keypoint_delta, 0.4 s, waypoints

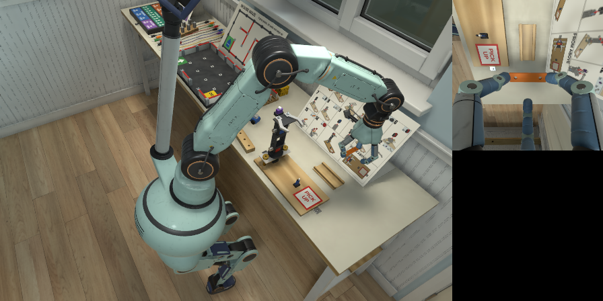R 457 786 684, 1 100 1, 100 -1 2, 60, tips 0 -41 146, 35 21 146, -28 16 145. Base. Camera 1734, 1 75 66, 100 -2 0

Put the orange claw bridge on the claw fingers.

R449440524512499501483501501t500506499i494492498m500500500 B500500500
